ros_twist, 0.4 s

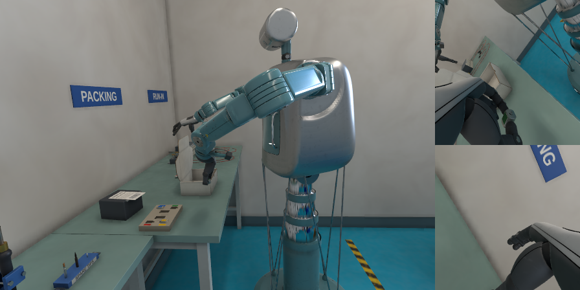R 480 -481 221, 23 -39 -89, 94 -17 31, 96, tips 15 -12 123, 21 106 124, 4 106 125. L 417 113 116, 20 -6 -98, 27 96 0, 7, tips 18 -31 107, 18 -61 108, 7 -44 67. Base. Camera 489 1037 421, -13 -98 -17, -99 14 -6

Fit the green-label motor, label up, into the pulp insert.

right_twist: {linear: {x: 0.000, y: 0.000, z: 0.000}, angular: {x: 0.00, y: 0.00, z: 0.00}}
right_gripper: {position: 0.096}
right_thumb: {thumb_x: 0.000, thumb_y: 0.000, thumb_z: 0.000}
right_index: {index_x: 0.000, index_y: 0.000, index_z: 0.000}
right_middle: {middle_x: 0.000, middle_y: 0.000, middle_z: 0.000}
left_twist: {linear: {x: 0.188, y: -0.068, z: -0.070}, angular: {x: -0.04, y: 0.02, z: 0.02}}
left_gripper: {position: 0.004}
left_thumb: {thumb_x: 0.000, thumb_y: 0.000, thumb_z: 0.000}
left_index: {index_x: 0.000, index_y: 0.000, index_z: 0.000}
left_middle: {middle_x: 0.000, middle_y: 0.000, middle_z: 0.000}
cmd_vel: {linear: {x: 0.000, y: 0.000}, angular: {z: 0.000}}
